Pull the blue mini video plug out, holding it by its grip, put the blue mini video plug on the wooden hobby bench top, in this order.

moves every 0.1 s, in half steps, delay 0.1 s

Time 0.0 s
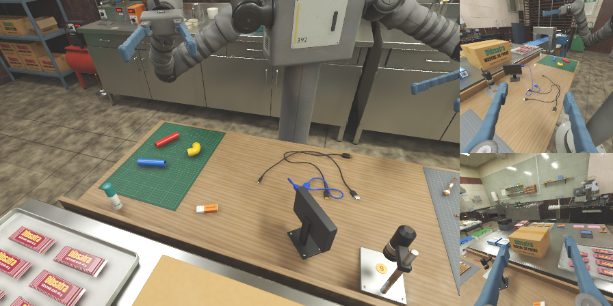C540 R461541380509516402401498490124e432593494 L628586398407533483487516598124e713586486

hold
R510504491
R523510475500500500494
R545522457502498501500
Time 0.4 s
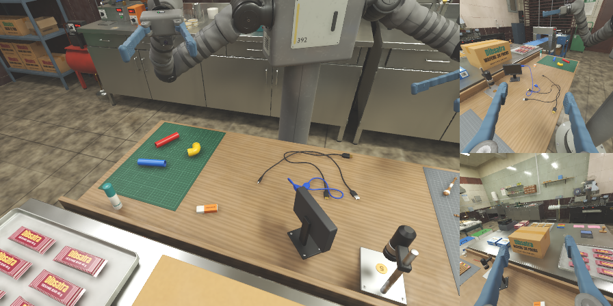C540 R462541379509516402401498490124e432593493 L628586398407533483487516598124e713586486

R565534442507498502480
R584550435513496503500
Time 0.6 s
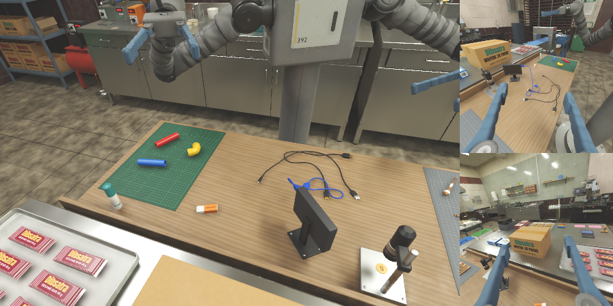C540 R465543376510517402401498490113e431590491 L628586398407533483487516598124e713586486

R598562433521494503486
R600568441526492504500
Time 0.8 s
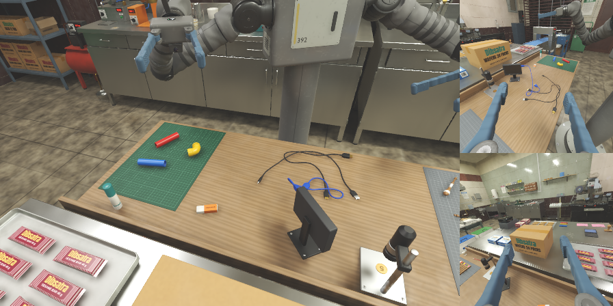C540 R472547370511520403401497489099e429584486 L628586398407533483487516598124e713586486

R595570452526490506500
R587570463526490506487e469356454
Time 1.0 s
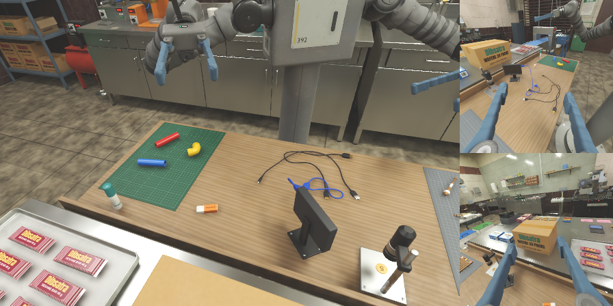C540 R480552365512527405401497486090e426575481 L628586398407533483487515598124e713586486

R571564473522492505500e481378458
R557556481519494503500e495428456
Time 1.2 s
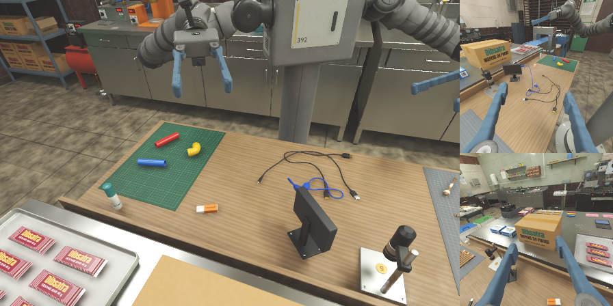C540 R487557362514534407401497484077e424564478 L628586398407533483487515598124e713586486

R548550485517496502500e511496447
R548546485515496502486
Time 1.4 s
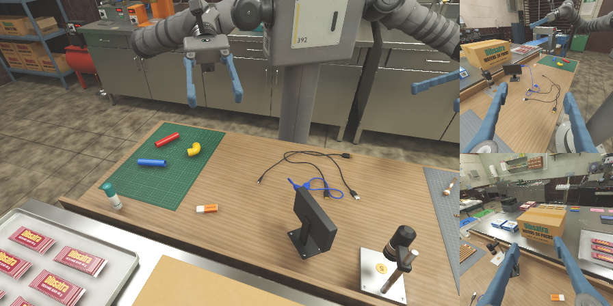C540 R492561361515538409402497483077e424562474 L628586398407533483487515598124e713586486

R560556484519494503500
R578570484524492504486
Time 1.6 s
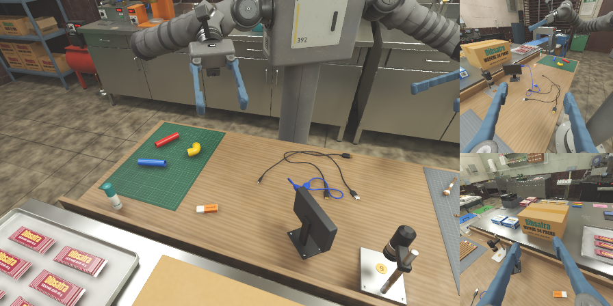C540 R495565360515542411402497482063e427566469 L628586398407533483487515598124e713586486

R595586485528490505500
R604596487531488506486
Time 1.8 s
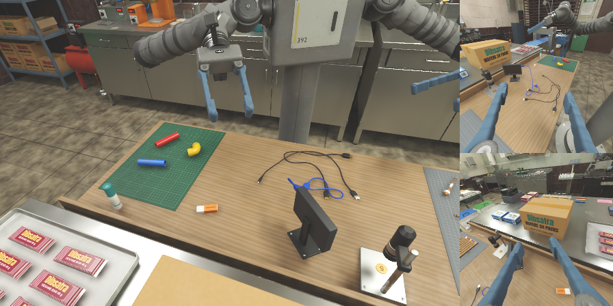C540 R501571359517548414402497479050e431572462 L628586398407533483487516598124e713586486

R605602491531490506500
R604606495531490506500
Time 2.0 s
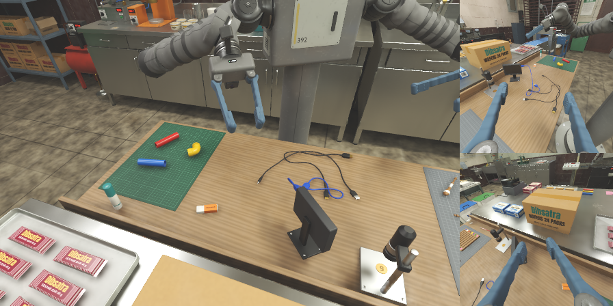C540 R509578358518555419403497476036e436576454 L628586398407533483487515598124e713586486

R599608499531490506500
R596608502531490506500e560526430
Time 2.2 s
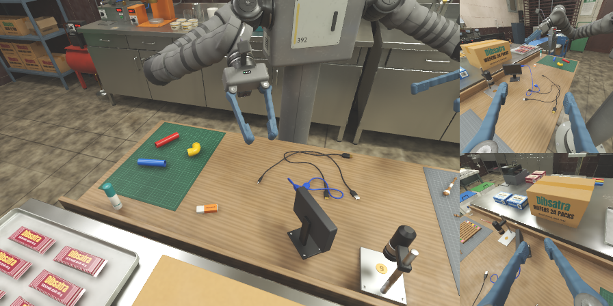C540 R517587357519562424404498474036e441580448 L628586398407533483487515598124e713586486

R583602501529490507500e555518440
R571594502526492506500e547514450
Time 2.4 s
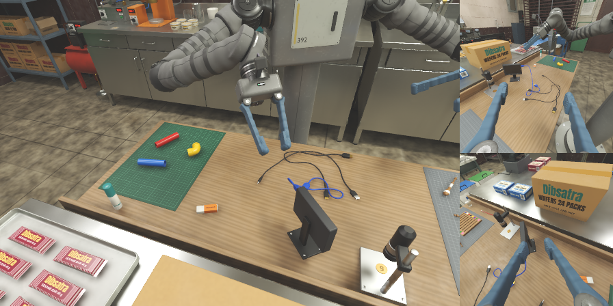C540 R524595357520568430404498471036e446581443 L628586398407533483487515598124e713586486

R554580500522492505500e536510464
R537566501517494502500e523500475
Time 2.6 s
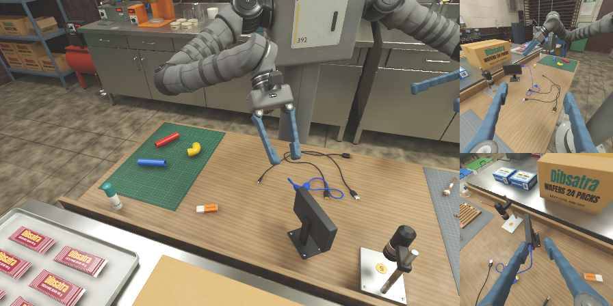C540 R530602357520573435405499469036e449583439 L628586398407533483487515598124e713586486

R523546500511496501500e511494485
R510528499506498500500
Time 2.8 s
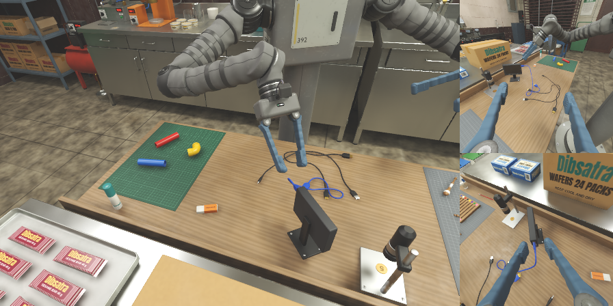C540 R533608357521576439406499467036e451582438 L628586398407533483487516598124e713586486

hold
R502504499
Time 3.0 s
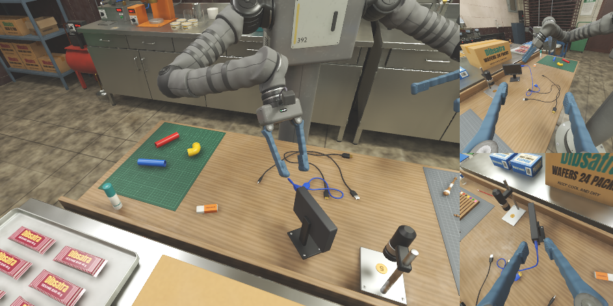C540 R534610357521577440406500467036e451582437 L628586398407533483487516598124e713586486

hold
hold
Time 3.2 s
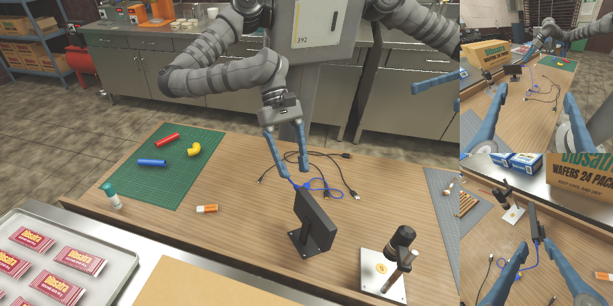C540 R534610357521578440406500466036e451582437 L628586398407533483487516598124e713586486

R503522497500500500492
R504544493500500500487
R506560490
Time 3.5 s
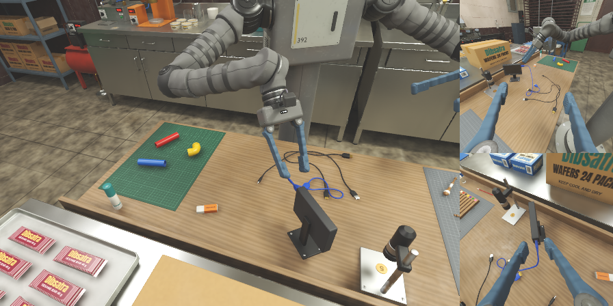C540 R534611357521578440406500466036e451583438 L628586398407533483487516598124e713586486

R505560488500498500484
R506550490
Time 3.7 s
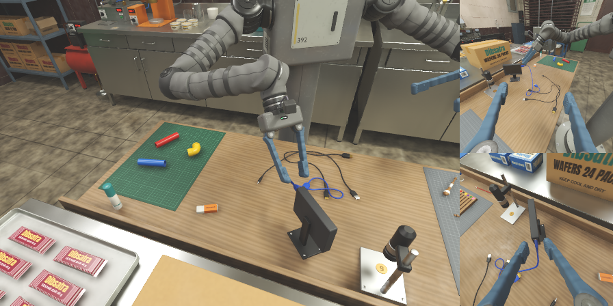C540 R534616356521578441406500466020e452585438 L628586398407533483487516598124e713586486

R504538493
R503524497
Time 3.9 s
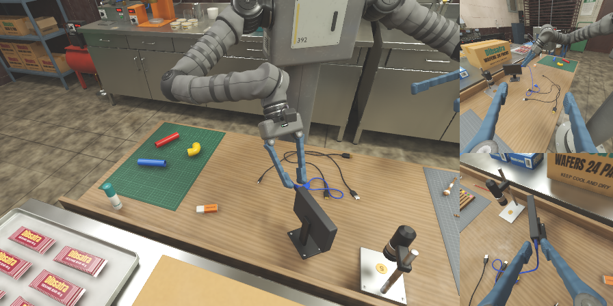C540 R535620355522578441406500466020e453587439 L628586398407533483487516598124e713586486

hold
hold
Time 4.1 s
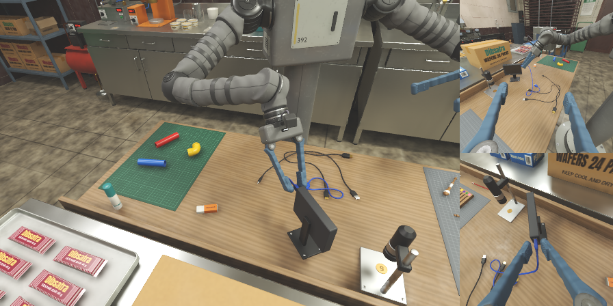C540 R535622355522578441406500466020e453588439 L628586398407533483487516598124e713586486

R500502500500500500480
hold
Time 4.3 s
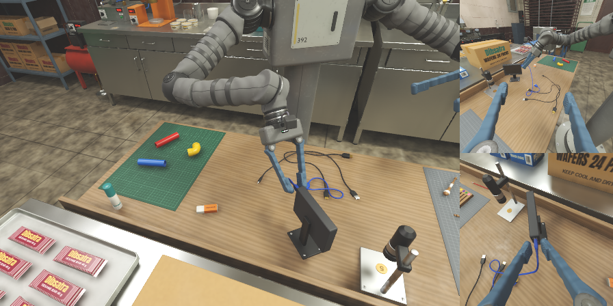C540 R535622355522578441406500466020e453588439 L628586398407533483487516598124e713586486

hold
hold
hold
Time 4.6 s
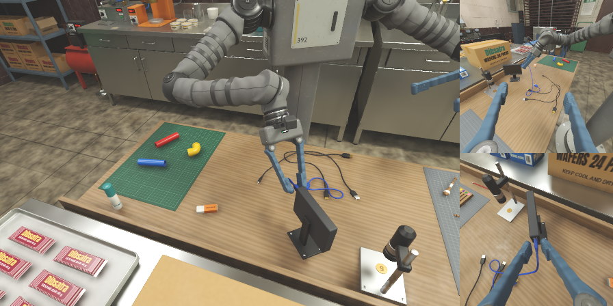C540 R535622355522578441406500466015e453588439 L628586398407533483487516598124e713586486

hold
hold
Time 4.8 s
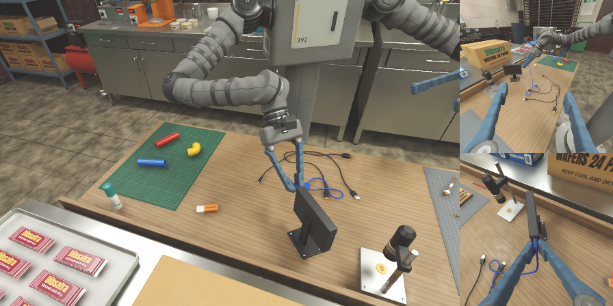C540 R535622355522578441406500466006e453588439 L628586398407533483487516598124e713586486

hold
R500498506
R497498511
R493498520e484490510
R489498530e477486514
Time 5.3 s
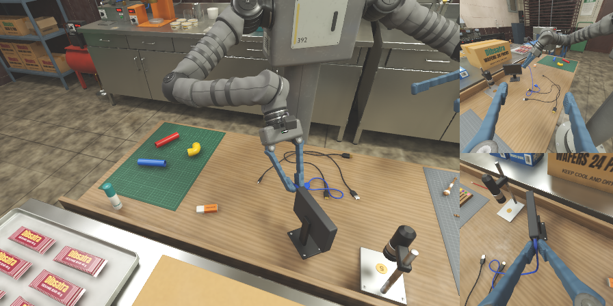C540 R535622355522578441406500466006e452588440 L628586398407533483487515598124e713586486

R486500541e472484520
R486500541e471486522
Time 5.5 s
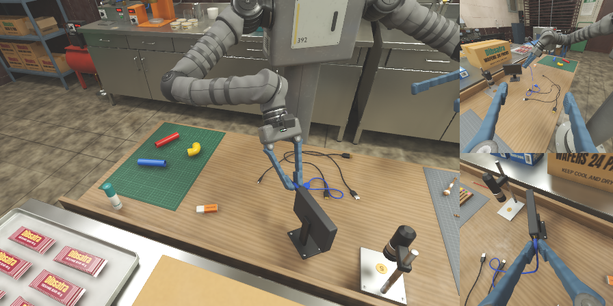C540 R534622359522577441406500466006e450586441 L628586398407533483487516598124e713586486

R489502528
R494500516
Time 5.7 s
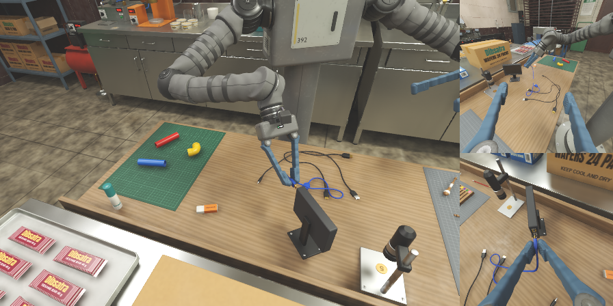C540 R533622361522577441406500466006e448585443 L628586398407533483487516598124e713586486

hold
hold
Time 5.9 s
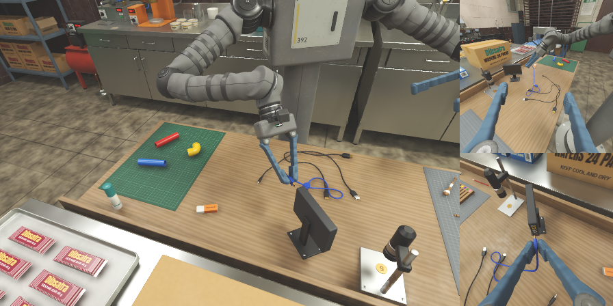C540 R532622362522578441406500466006e448585443 L628586398407533483487516598124e713586486

hold
R482516501502500501500
R463534501507500502500
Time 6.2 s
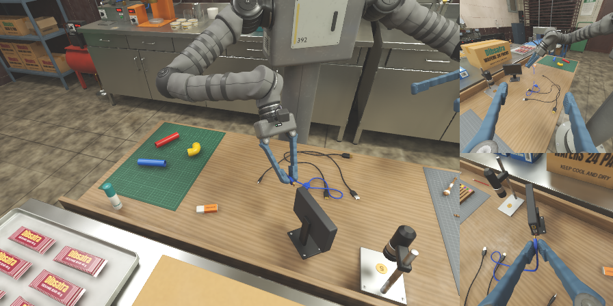C540 R532622362522578441406500466006e447585443 L628586398407533483487516598124e713586486

R445566504518500506500
R439588506525500510500
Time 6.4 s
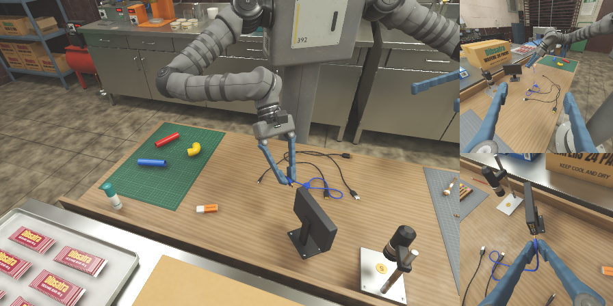C540 R529625362521579442406500466006e446585445 L628586398407533483487516598124e713586486

R448602505530500511500
R460606506530500511500
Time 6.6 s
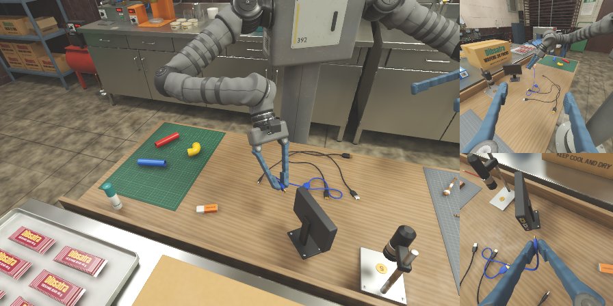C540 R525632363519583448406500465006e445585446 L628586398407533483487516598124e713586486

R475594507527500509500
R485578504523500508500
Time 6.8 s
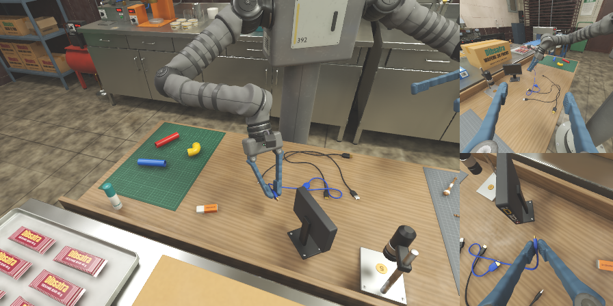C540 R522640363517588455406500465006e447587445 L628586398407533483487516598124e713586486

R492556502516500506500
R496538501
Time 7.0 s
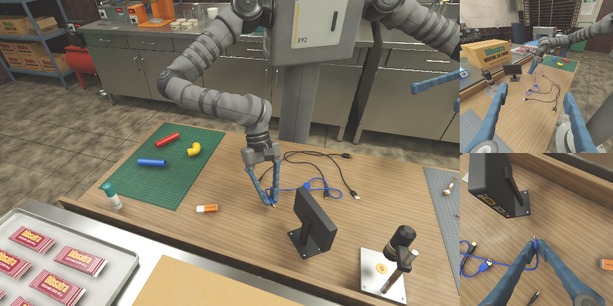C540 R520646363515591461406500465006e448588444 L628586398407533483487516598124e713586486

R498522501
hold
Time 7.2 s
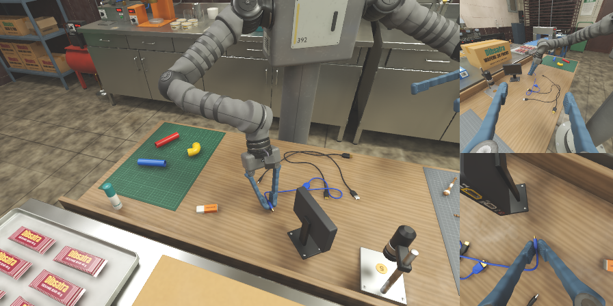C540 R520649363514592463406500465006e449588444 L628586398407533483487516598124e713586486

hold
hold
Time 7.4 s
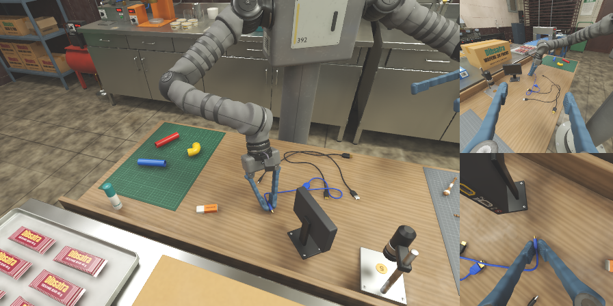C540 R520650363514592463406500465006e449589444 L628586398407533483487516598124e713586486

hold
R502500499500500500526
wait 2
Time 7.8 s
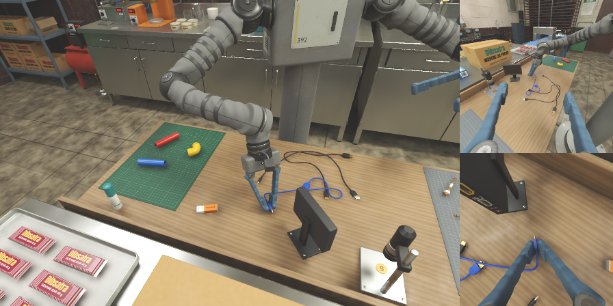C540 R520650363514592463406500465006e449589444 L628586398407533483487516598124e713586486

R500500500
hold
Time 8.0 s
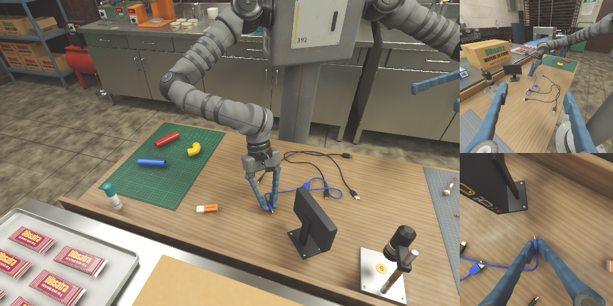C540 R521650363514592463406500465028e449589443 L628586398407533483487516598124e713586486

hold
R498488501498500499500
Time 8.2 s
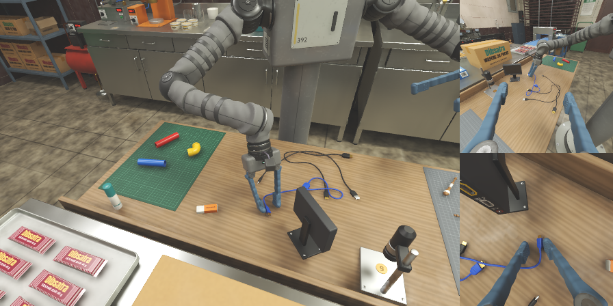C540 R520650363514592463406500465032e449589444 L628586398407533483487516598124e713586486

R497462503491500498500
R496428509484500494500
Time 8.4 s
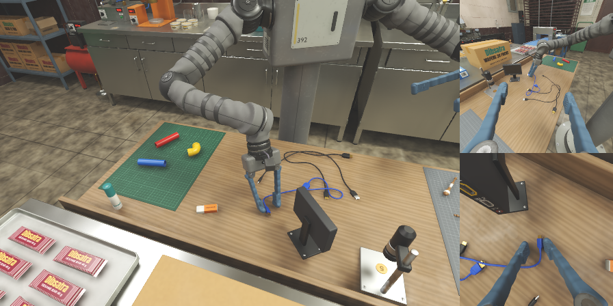C540 R520648363514591462406500465032e449588444 L628586398407533483487515598124e713586486

R492396519477500492500
R489386528473500491500
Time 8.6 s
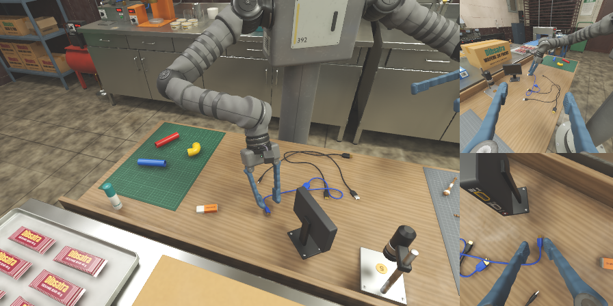C540 R520641364516589457406500465032e445586446 L628586398407533483487516598124e713586486

R488388532473500491500
R491414529480500493500
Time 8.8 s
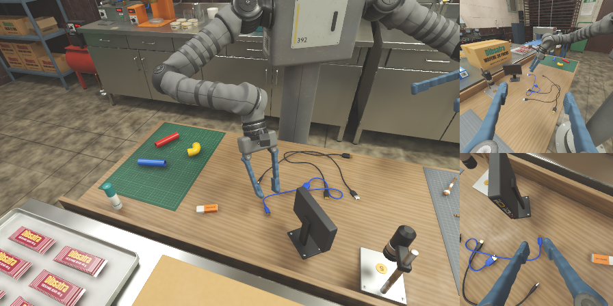C540 R519632367518585450406500466032e441582450 L628586398407533483487516598124e713586486

R495448520488500495500
hold
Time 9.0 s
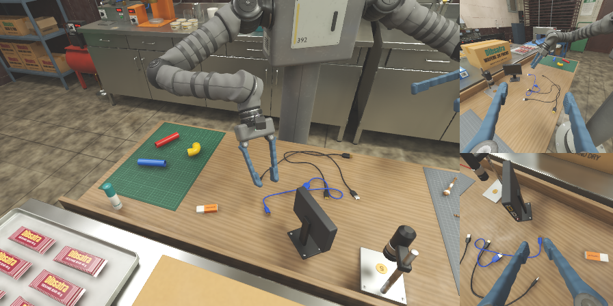C540 R518626369519582446406500466032e438580453 L628586398407533483487516598124e713586486

R499492502
hold
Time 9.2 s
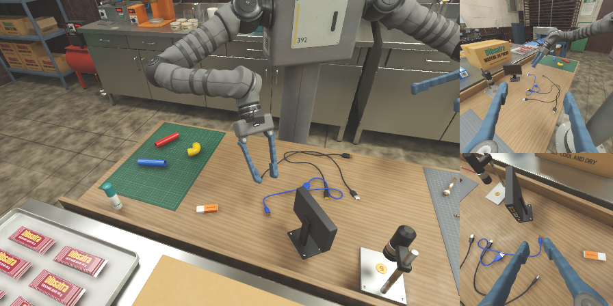C540 R518626369520582446406500466032e438579453 L628586398407533483487516598124e713586486

hold
hold
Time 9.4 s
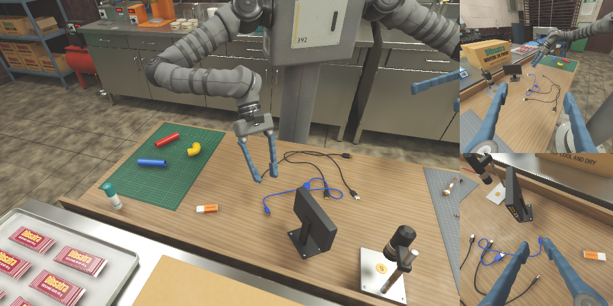C540 R518625369520582446406500466032e438579453 L628586398407533483487516598124e713586486

R500500500
hold
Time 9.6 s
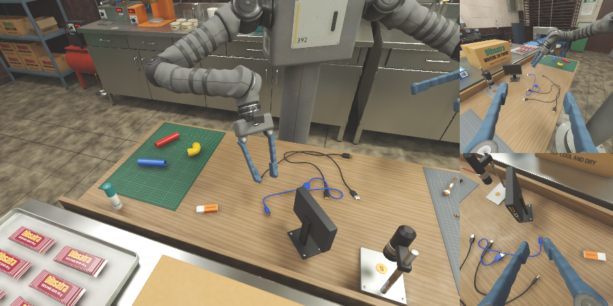C540 R518625369520582446406500466032e438579453 L628586398407533483487516598124e713586486

hold
hold
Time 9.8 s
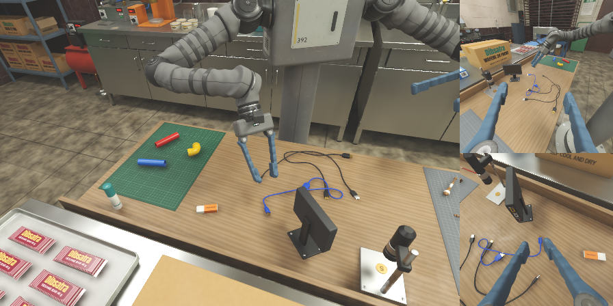C540 R518625369520582446406500466032e438579453 L628586398407533483487516598124e713586486

hold
hold
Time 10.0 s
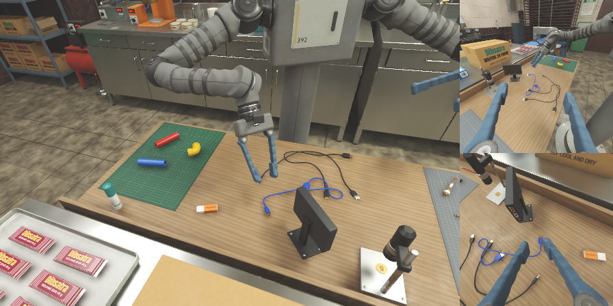C540 R518625369520582446406500466032e438579453 L628586398407533483487516598124e713586486

done
